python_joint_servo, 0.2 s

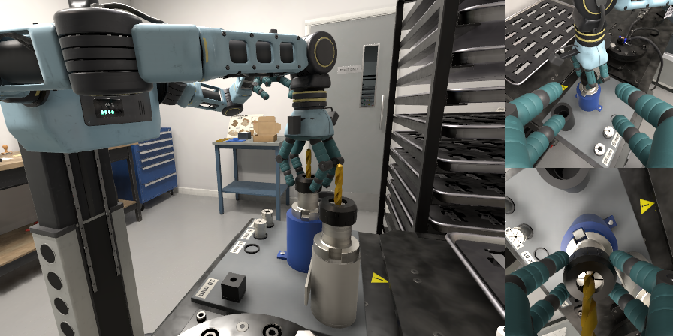R joints 88 2 -84 54 -96 93 -102, 560 1 185, 0 -1 -100, 89 -45 0, 37, tips 18 -26 131, 19 27 131, -19 27 131, -19 -26 131. L joints 50 69 -27 125 101 -63 82, 468 149 367, 44 -70 -56, -85 -53 0, 49, tips 19 32 131, 19 -33 131, -19 -33 131, -19 32 131. Torso joints 787. Base. Camera 626 -464 325, -35 91 -24, 94 35 -4
right.servo_j([1.530, 0.040, -1.469, 0.940, -1.668, 1.629, -1.780])
right.gripper.move(0.037)
right.move_thumb(0.018, -0.026, 0.131)
right.move_index(0.019, 0.027, 0.131)
right.move_middle(-0.019, 0.027, 0.131)
right.move_ring(-0.019, -0.026, 0.131)
left.servo_j([0.875, 1.199, -0.472, 2.183, 1.756, -1.098, 1.428])
left.gripper.move(0.049)
left.move_thumb(0.019, 0.032, 0.131)
left.move_index(0.019, -0.033, 0.131)
left.move_middle(-0.019, -0.033, 0.131)
left.move_ring(-0.019, 0.032, 0.131)
torso.move(0.787)
base.move(0.000, 0.000, 0.000)

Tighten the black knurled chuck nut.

right.servo_j([1.519, 0.036, -1.450, 0.934, -1.688, 1.639, -1.567])
right.gripper.move(0.031)
right.move_thumb(0.018, -0.020, 0.131)
right.move_index(0.019, 0.027, 0.132)
right.move_middle(-0.019, 0.027, 0.132)
right.move_ring(-0.019, -0.022, 0.131)
left.servo_j([0.871, 1.201, -0.472, 2.185, 1.756, -1.094, 1.426])
left.move_thumb(0.019, 0.033, 0.131)
torso.move(0.788)
